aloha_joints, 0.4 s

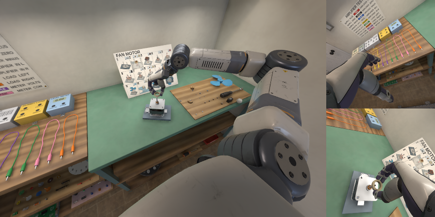R joints 114 75 -110 117 89 -55 14, 507 -291 166, -1 0 -100, 87 49 -1, 27, tips 15 21 125, 24 64 126, 6 62 126, -10 43 56, -22 42 51. L joints 92 96 -54 127 94 -89 31, 381 400 304, 0 0 -100, -100 0 0, 96, tips 15 12 123, 21 -106 124, 4 -106 125, -13 -107 122, -28 -104 102. Torso joints 619. Base. Camera 115 -47 531, 55 -40 -73, -59 -81 0
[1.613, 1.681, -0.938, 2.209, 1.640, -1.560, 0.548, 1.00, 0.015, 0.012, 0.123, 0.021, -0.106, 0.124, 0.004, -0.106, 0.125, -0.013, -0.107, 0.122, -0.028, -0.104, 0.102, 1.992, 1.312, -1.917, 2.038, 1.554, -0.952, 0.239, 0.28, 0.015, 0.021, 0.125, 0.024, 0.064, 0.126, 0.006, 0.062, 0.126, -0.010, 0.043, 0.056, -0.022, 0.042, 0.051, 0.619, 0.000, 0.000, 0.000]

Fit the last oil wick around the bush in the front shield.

[1.613, 1.681, -0.939, 2.209, 1.640, -1.559, 0.548, 1.00, 0.015, 0.012, 0.123, 0.021, -0.106, 0.124, 0.004, -0.106, 0.125, -0.013, -0.107, 0.122, -0.028, -0.104, 0.102, 1.978, 1.313, -1.922, 2.042, 1.539, -0.934, 0.244, 0.12, 0.016, 0.032, 0.123, 0.023, 0.059, 0.124, 0.006, 0.058, 0.124, -0.010, 0.044, 0.056, -0.022, 0.042, 0.051, 0.619, 0.000, 0.000, 0.000]
